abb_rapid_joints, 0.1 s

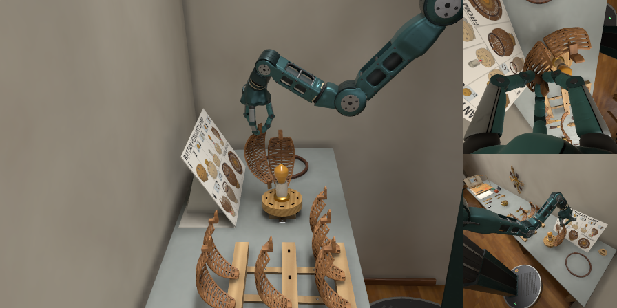R joints -28 34 88 -22 -90 -149, 547 208 278, -4 0 -100, -99 16 4, 14, tips 0 -18 152, 12 7 152, -12 7 152. Torso joints 831. Base. Camera -319 1245 855, 62 -65 -44, -74 -67 -7
MoveAbsJ [-28.4,34.2,87.6,-22.4,-90.3,-148.9], vmax, fine, tool0;
g_MoveTo 14.4;
Set_thumb [0.0,-18.1,151.7];
Set_index [12.2,7.0,151.7];
Set_middle [-12.4,7.2,151.9];
Set_torso [830.9];
Set_base [0.0,0.0,0.0];

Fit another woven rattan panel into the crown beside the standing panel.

MoveAbsJ [-28.9,33.4,88.7,-22.6,-90.7,-148.7], vmax, fine, tool0;
g_MoveTo 0.0;
Set_thumb [0.0,1.8,141.1];
Set_index [-11.7,-7.3,134.2];
Set_middle [12.6,-7.8,133.9];
Set_base [0.2,0.0,0.0];
